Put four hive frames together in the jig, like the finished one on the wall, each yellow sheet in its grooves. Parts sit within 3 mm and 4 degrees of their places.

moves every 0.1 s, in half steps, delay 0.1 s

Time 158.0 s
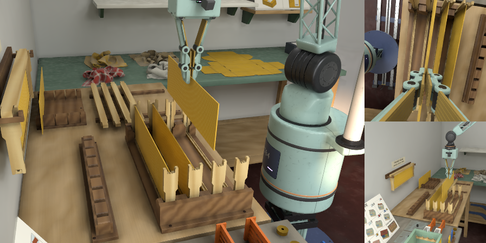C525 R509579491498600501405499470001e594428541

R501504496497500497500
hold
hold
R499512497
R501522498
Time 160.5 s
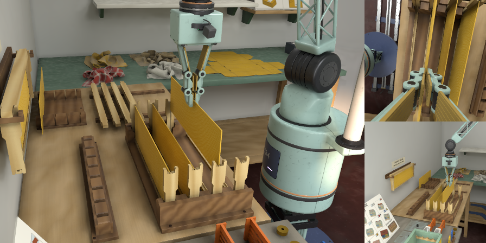C525 R510595490500600500405500470001e585430535

R500544500
R502556501
R500564500
R500562500
R500554500
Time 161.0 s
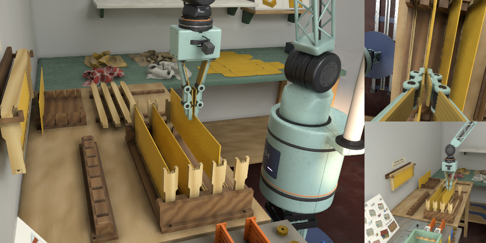C525 R510607490501600500405501470001e576433529

R500544500
R500532500
R502524501
R502514501
R500508500
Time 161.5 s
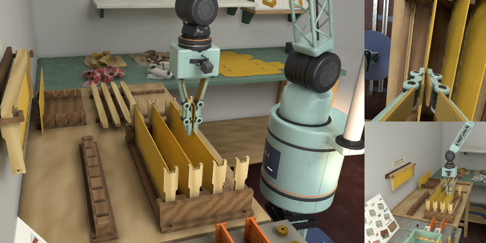C525 R511618490500600500405500470001e568436524

R500504500
R500504500
hold
hold
R500502500500500500512
hold
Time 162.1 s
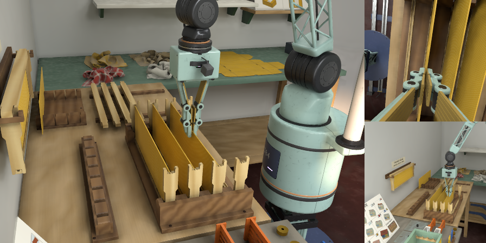C525 R510619490500600500405500470001e567436524

R500500500
R500498500
R500484500
R500470500
R500452500
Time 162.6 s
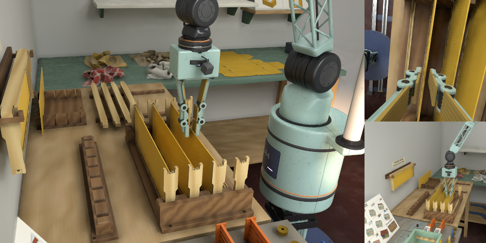C525 R510617490500600500405500470018e568436524

R497442501
R486448510
R468462521
R440476537
R420480554500500500504
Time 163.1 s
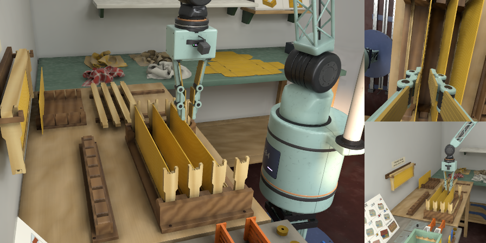C525 R506605493500600500405500469018e576433531

R406486562
R404490564
R402494563
R401496565
R403496566503500505500
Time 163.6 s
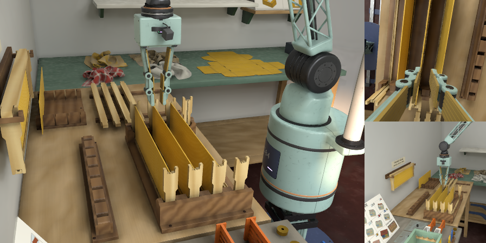C525 R482601509501600498405500469022e565435536

R401498565
R403498566
R401502565504500506500
R401502565
R401502565
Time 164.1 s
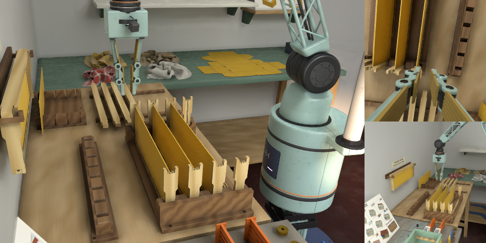C525 R457600527500600498405499469022e549441542

R401502565503500505500
R403502566502500507500
R401502565
R401504565
R400504564
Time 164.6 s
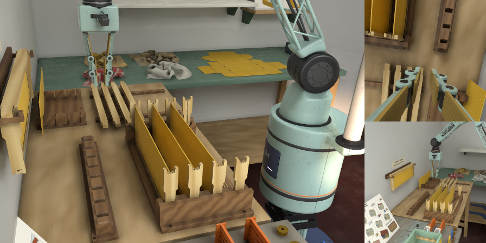C525 R432600544499600498405498469022e533449549

R401506565503502505500
R402506563502500507500
R401506565
R400506563502500507500
R400510564
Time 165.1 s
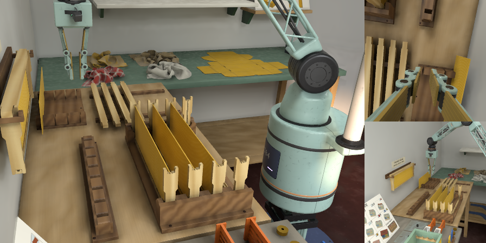C525 R407601561498600498405497469022e516461557

R400510563
R401512565500500506500
R402514563
R402518563
R406524558
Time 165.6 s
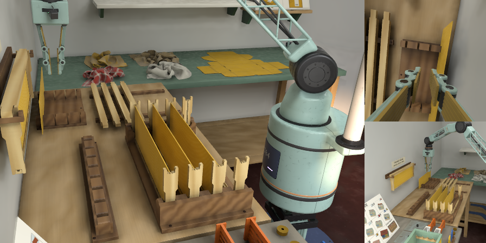C525 R383603578496600497405496469022e498477567

R416530551
R442530536
R465528518
R486518506
hold
